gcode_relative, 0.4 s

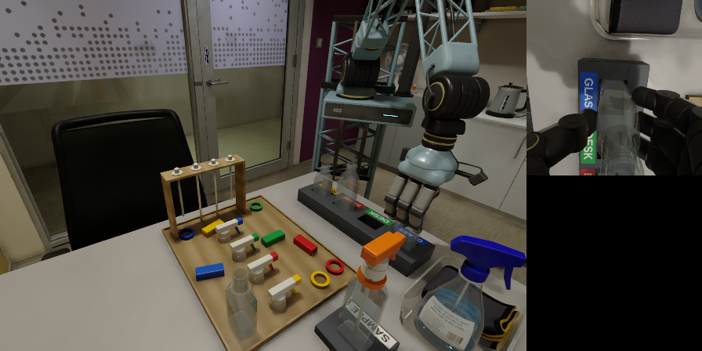R 706 188 128, 4 -2 -100, 81 -58 4, 33, tips 0 -28 174, 30 27 177, 0 29 178, -30 27 177. Base. Camera 1329 19 508, -84 -29 -47, -33 94 2

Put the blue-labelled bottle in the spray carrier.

G91 G1 X-0.1 Y0.5 Z2.8 A0.0 B0.0 C0.0 S18.4
M100 (middle) 0.0 1.1 0.8
